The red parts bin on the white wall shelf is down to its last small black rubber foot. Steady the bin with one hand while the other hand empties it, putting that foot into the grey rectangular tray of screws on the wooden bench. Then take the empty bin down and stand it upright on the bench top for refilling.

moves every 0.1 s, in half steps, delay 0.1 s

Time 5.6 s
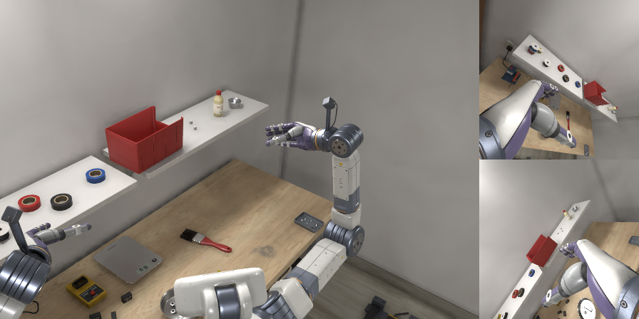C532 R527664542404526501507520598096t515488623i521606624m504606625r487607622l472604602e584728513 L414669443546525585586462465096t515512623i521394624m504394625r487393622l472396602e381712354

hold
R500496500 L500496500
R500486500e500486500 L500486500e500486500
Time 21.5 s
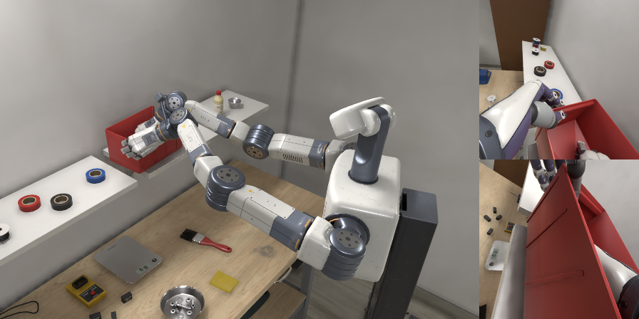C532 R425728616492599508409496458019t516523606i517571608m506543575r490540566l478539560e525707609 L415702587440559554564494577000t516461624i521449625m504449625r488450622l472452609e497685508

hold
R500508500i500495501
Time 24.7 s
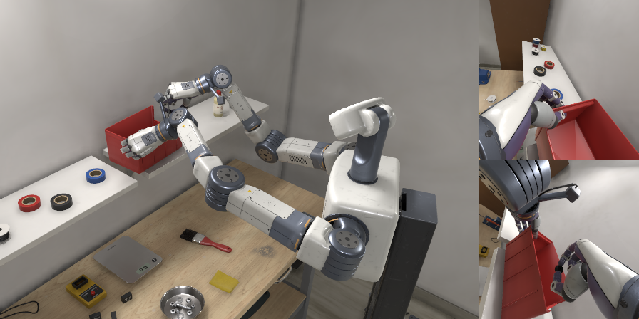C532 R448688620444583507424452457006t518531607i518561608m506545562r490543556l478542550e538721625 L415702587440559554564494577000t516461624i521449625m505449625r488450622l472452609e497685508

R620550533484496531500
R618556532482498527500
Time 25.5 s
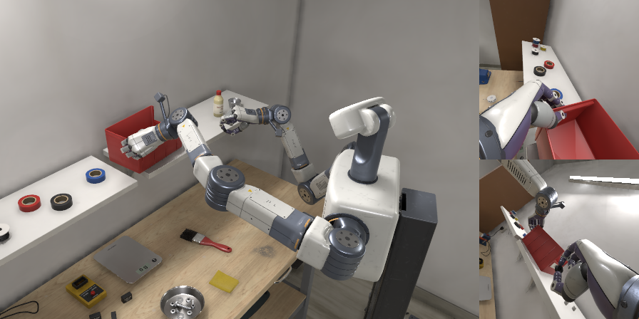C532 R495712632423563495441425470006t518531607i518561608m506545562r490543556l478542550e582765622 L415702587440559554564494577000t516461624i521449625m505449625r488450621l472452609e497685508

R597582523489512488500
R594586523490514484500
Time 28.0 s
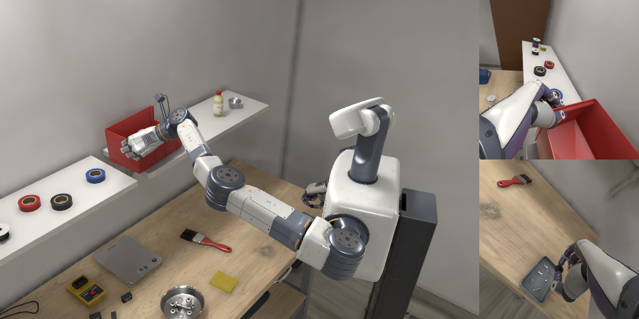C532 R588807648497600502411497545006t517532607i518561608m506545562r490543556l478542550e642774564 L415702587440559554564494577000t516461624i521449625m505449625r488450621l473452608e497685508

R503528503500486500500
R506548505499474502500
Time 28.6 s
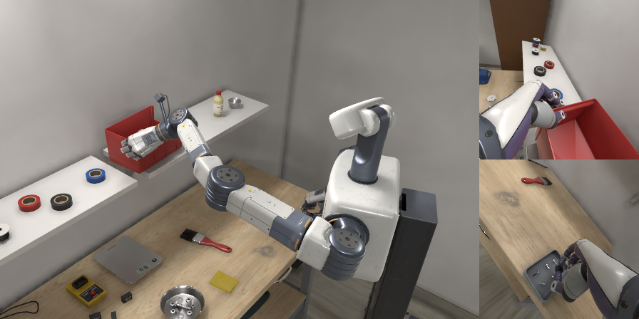C532 R590821649497600500403497522006t517532607i518561608m506545562r490543556l478542550e644773571 L415702587440559554563494577000t516461624i521449625m505449625r488450621l473452608e497685508

R500536500e525484520 Ll499500500
R501522498e522486511
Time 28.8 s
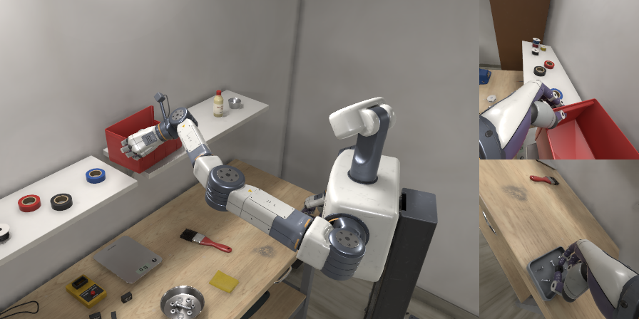C532 R590827649497600500401497517006t517532607i518561608m506545562r490543556l478542550e645772573 L415702587440559554564494577000t516461624i521449625m505449625r488450621l473452608e497685508

R501510498
hold
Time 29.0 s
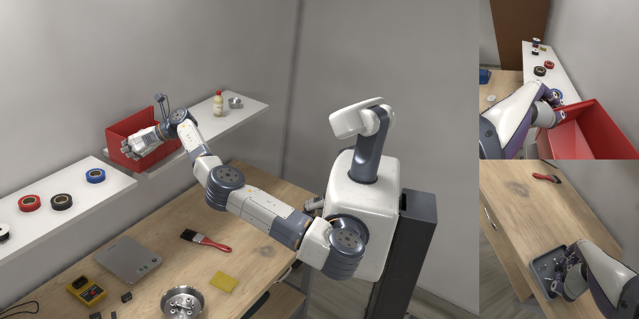C532 R590829649497600500401497516006t517532606i518561608m506545562r490543556l478542550e648770575 L415702587440559554564494577000t516461624i521449625m505449625r488450621l472451609e497685508

R500502500
hold
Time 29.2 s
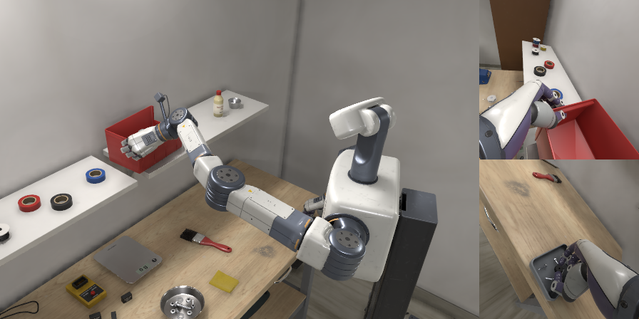C532 R590829649497600500401497516006t517532606i518561608m506545562r490543556l478542550e648770575 L415702587440559554564494577000t516461624i521449625m505449625r488450621l472451609e497685508

hold
Rt499503498 Ll501500500
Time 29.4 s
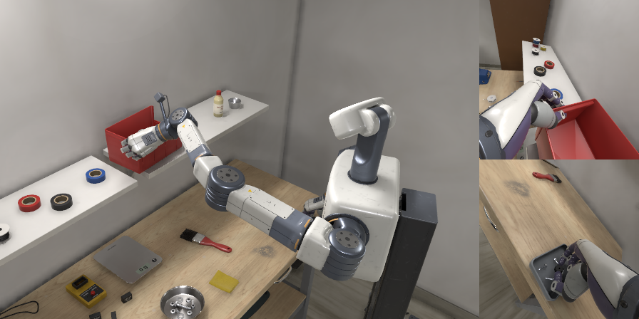C532 R590829649497600500401497516006t517532606i518561608m506545562r490543556l478542550e648770575 L415702587440559554564494577000t516461624i521449625m505449625r488450621l472451609e497685508

Rt500501499i501497499
Rt500499500i500501500
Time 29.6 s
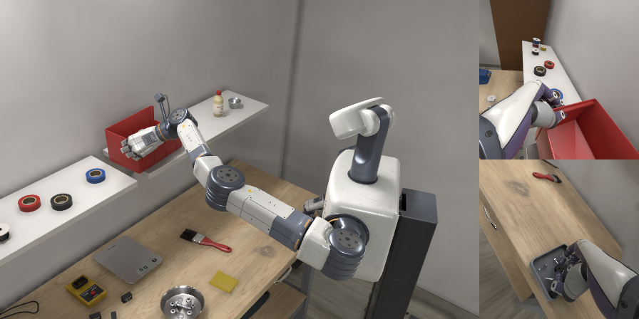C532 R590829649497600500401497516006t517532606i518561608m506545562r490543556l478542550e648770575 L415702587440559554563494577000t516461624i521449625m505449625r488450621l472451609e497685508

Rt500497501i499503500
Rt500495501i499505500
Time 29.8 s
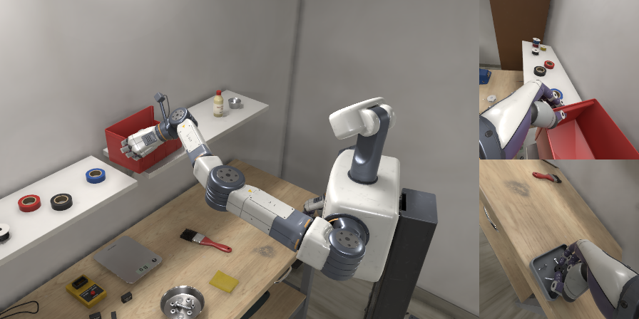C532 R590829649497600500401497516006t517532606i518561608m506545562r490543556l478542550e648770575 L415702587440559554563494577000t516461624i521449625m505449625r488450621l473451609e497685508

Rt500495501
Rt500498499
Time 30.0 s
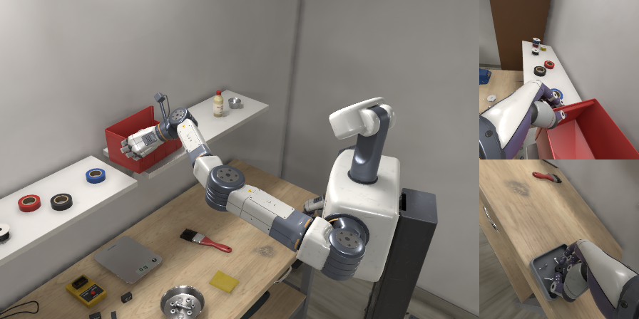C532 R590830649497600500401497516010t517529607i518563608m506545562r490543556l478542550e648770575 L415702587440559554563494577000t516461624i521449625m505449625r488450622l473451609e497685508

Rt500499499i500503500
hold
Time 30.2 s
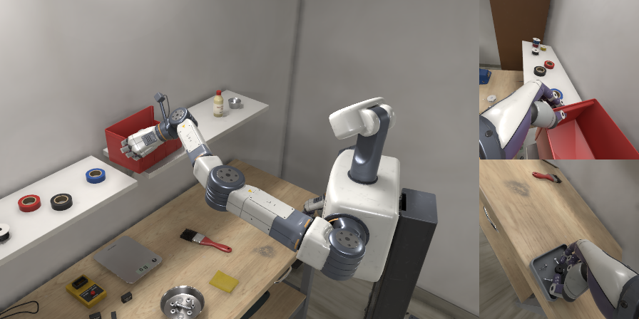C532 R590829649497600500401497516013t517527607i517565608m506545562r490543556l478542550e648770575 L415702587440559554563494577000t516461624i521449625m505449625r488450621l473451609e497685508

R502490501i500501500e513490506
R502476501e531478514
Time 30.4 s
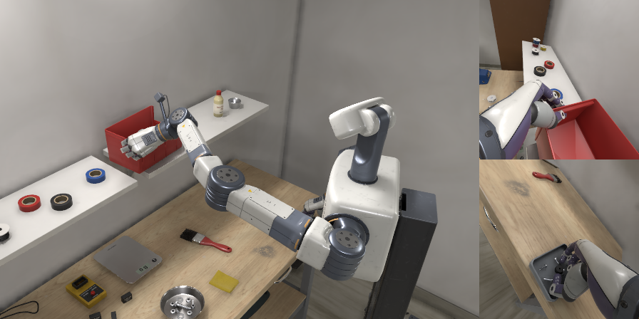C532 R590830649497600500401497516014t517527606i517567608m506545562r490543556l478542550e648770575 L415702587440559554563494577000t516461624i521449625m505449625r488450622l473451609e497685508

R502456501m500499505r500499502l500499501e545466518
R500438500m500499506r500498506l501498505e541466514
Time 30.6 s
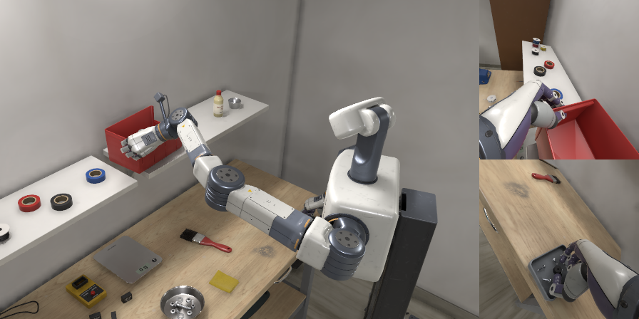C532 R590827649497600500401497516014t517527606i517567608m506545562r490543556l478542550e651768576 L415702587440559554563494577000t516461624i521449625m505449625r488450622l473451609e497685508

R498428499m500500506r500499504l500498504e529474509
R498428499m500500506r500499503l501499506
